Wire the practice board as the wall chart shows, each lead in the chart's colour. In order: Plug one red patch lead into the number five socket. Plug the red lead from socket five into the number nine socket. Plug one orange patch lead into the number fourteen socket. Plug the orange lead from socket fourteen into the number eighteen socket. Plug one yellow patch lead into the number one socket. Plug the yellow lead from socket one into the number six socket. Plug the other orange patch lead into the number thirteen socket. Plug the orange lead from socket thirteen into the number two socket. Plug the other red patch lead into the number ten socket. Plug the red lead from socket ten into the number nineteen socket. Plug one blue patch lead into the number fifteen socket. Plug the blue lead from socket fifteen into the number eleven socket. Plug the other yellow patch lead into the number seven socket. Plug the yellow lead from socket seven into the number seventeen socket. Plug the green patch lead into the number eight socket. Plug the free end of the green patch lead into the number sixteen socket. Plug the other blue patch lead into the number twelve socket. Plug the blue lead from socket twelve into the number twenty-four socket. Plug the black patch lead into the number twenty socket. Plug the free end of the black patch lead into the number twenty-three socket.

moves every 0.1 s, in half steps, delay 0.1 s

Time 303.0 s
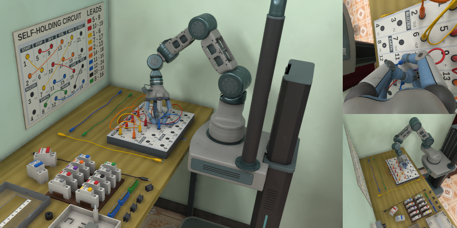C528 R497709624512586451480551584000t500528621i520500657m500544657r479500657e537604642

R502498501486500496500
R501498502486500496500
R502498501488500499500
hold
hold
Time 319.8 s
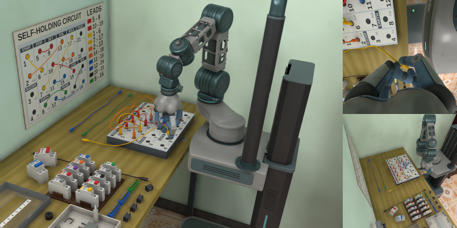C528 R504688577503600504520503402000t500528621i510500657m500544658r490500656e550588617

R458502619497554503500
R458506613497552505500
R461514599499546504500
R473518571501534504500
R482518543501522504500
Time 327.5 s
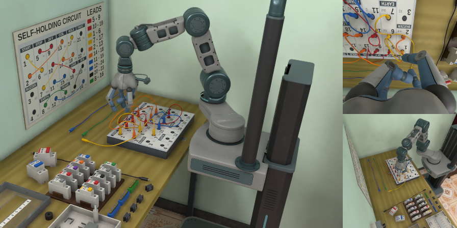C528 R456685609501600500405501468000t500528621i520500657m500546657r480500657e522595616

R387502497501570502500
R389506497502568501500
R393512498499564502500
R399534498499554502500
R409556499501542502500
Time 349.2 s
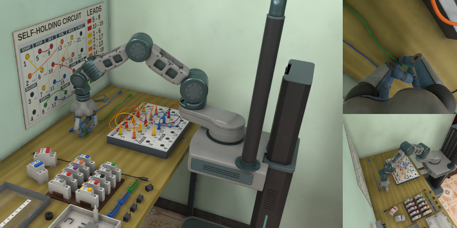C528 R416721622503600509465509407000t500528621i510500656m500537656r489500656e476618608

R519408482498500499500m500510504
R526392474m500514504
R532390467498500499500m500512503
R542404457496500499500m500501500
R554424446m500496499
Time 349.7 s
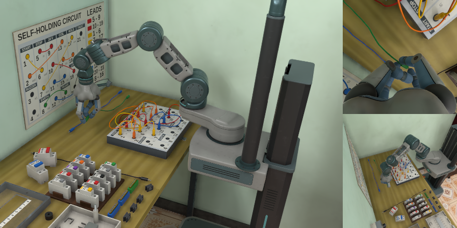C528 R423696616502600507465508407000t500528621i510500656m500548659r489500656e490603605

R567454433498500499500
R577478419498500499500
R585492413496500499500
R589498414496500499500
R593500430496500499500
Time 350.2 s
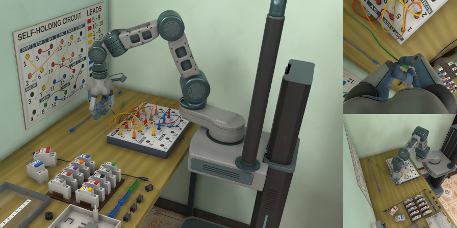C528 R442688596501600505465505407000t500528621i510500656m500543658r489500656e509592599

R598500450496500499500
R606500483
R611500511496500499500
R616500531496500499500
R618500538496500499500e613502559
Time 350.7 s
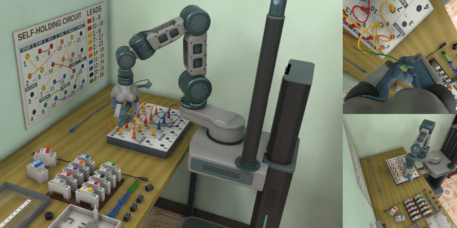C528 R469688590500600503465503406000t500528621i510500656m500543658r489500656e534588606

R620502540e612506569
R619502544496500499500e612508571
R610508539e602508560
R597512534e585504545
R569516522e557500526
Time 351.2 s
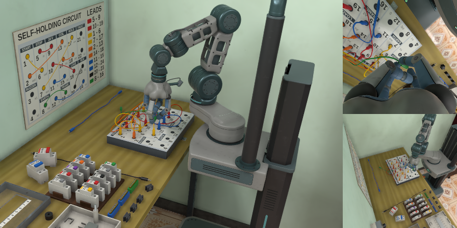C528 R499689600499600501465500406000t500528621i510500656m500543658r489500656e562590622

R542516513e528494510
R519512505499500498500
hold
hold
hold
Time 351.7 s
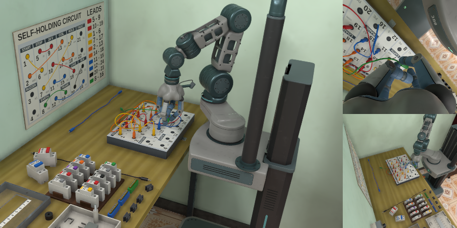C528 R507692603500600500465500406000t500528621i510500656m500543658r489500656e566589623

hold
R500498506516500494500
R501498511532500488500e445492489
R501500511548500482500e413490462
R507504514559500479500e391498434
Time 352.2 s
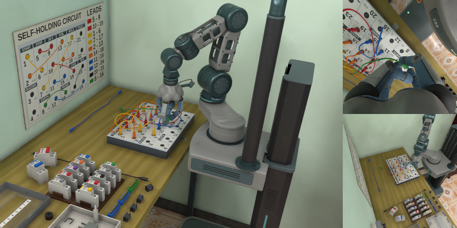C528 R508692605506599515465516408000t500528621i510500656m500543658r489500656e555588620

R507506514562500477500e384508413
R505514514558500478500e391516403
R505536512539500486500
R504556509520500493500
R502558507
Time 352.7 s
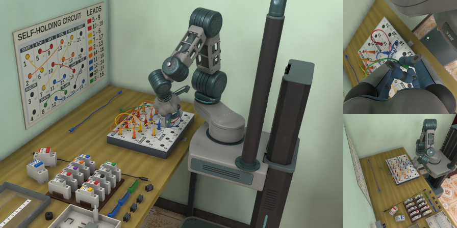C528 R510697610522580556472560425000t500528621i510500656m500543658r489500656e531592599

R501550502
R500538500
R500526500
R499516498
R499508496
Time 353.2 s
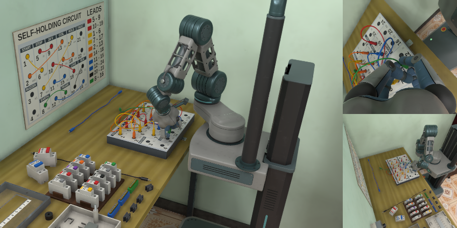C528 R510708610522579558472562426000t500528621i510500656m500543658r489500656e525596594

R498504493
R496502491
R496502491
R498502493
R498500493504500499500
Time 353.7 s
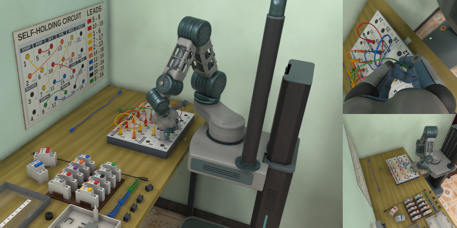C528 R509708608522579557472562426000t500528621i510500656m500542658r489500656e525597592

R496496491509498498500
R493496486514498495500
R494496484516500494500
R494498484514500495500
R494500484507500498500
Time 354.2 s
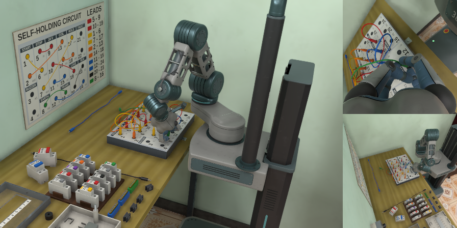C528 R508707605524572565475570433000t500528621i510500656m500542658r489500656e520600584

R495500486498500501500
R495500488486500505500
R497500495470500511500
R501502502461500514500
R502504507461500514500
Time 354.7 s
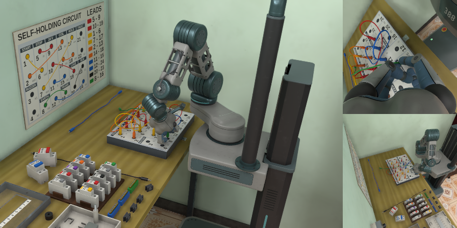C528 R507707602521580556472560425000t500528621i509500656m500542658r489500656e526595593

R501508504466500512500
R501512502480500507500
R501516502
R499518502
R500516500m500499499
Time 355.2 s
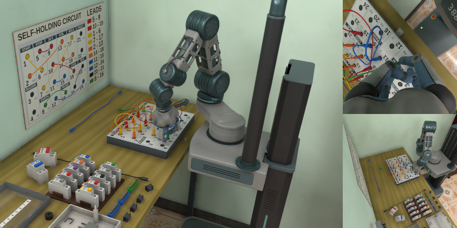C528 R507709603515590540468543415000t500528621i509500656m500542658r490500656e532593601

hold
hold
hold
R499502502
R499496502
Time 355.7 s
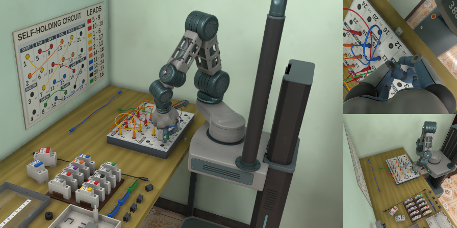C528 R507710603515590540468543415000t500528621i510500656m500541657r490500656e532593601

R499496502
hold
hold
hold
Ri508500500m500504500r492500500
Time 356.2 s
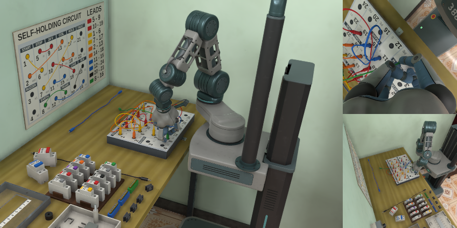C528 R507709603515591540469543415000t500528621i510500657m500541657r490500656e532593601

hold
Ri508500500r492500500
Ri508500500r491500500
Ri505500500r495500501
Ri502500501r498500501
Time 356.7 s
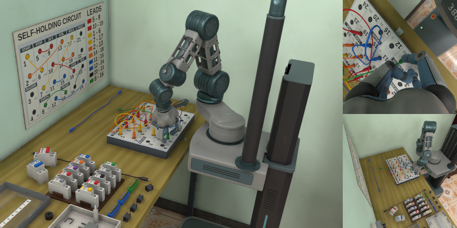C528 R507709603515591540468543415000t500528621i520500657m500545657r479500656e532593602

hold
Rr501500501
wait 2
R500482500493500502500
R499460502486502507500
R500432506477506510500
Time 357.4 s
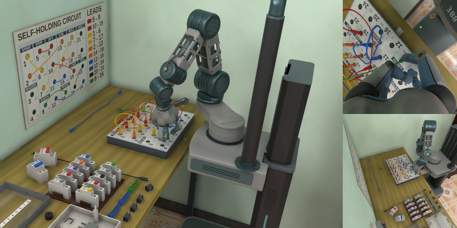C528 R507705603513593535467537413000t500528621i520500658m500545657r480500657e537591606

R499414512470512513500
R489416524467528514500
R480430536469544515500
R468454551475556516500
R458474563484564514500
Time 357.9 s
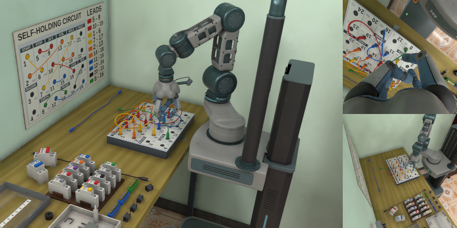C528 R503687609505600507439508421000t500528621i520500658m500545657r480500657e561588621

R449490573489570510500
R445498576494572507500
R444502578498572506500
R444500578501572504500
R444500578501570502500e445514519
